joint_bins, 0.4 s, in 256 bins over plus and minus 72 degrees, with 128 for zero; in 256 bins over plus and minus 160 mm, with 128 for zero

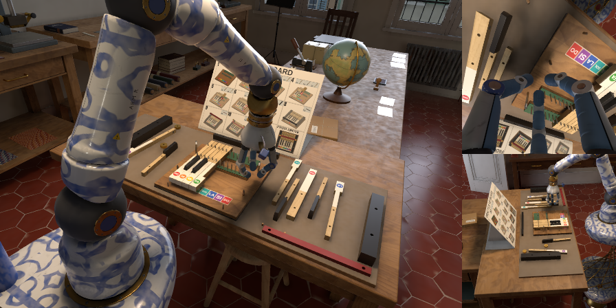R joints 13 17 -8 111 4 52 -115, 448 -139 104, 1 1 -100, -2 100 1, 21, tips 0 -18 147, 16 9 147, -16 9 146. Torso joints 495. Base. Camera -172 -371 585, 75 37 -55, 47 -88 5

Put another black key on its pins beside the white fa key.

140 140 120 117 134 129 109 38 128 128 128 128 128 128 128 128 128 128 128 128 128
